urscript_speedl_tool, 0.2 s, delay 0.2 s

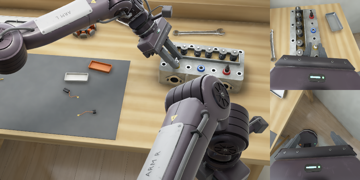R 121 709 303, 0 100 0, 61 0 -80, 110. L 82 791 710, 62 74 -26, -38 0 -92, 24. Camera 875, -4 79 61, 100 4 0

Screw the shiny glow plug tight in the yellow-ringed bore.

speedl(in_tool([-0.002, 0.002, 0.000, 0.00, 0.00, 0.00]), a=5) # right
rq_move(0) # right
speedl(in_tool([-0.001, 0.008, -0.001, 0.44, 0.00, -0.48]), a=5) # left
rq_move(200) # left
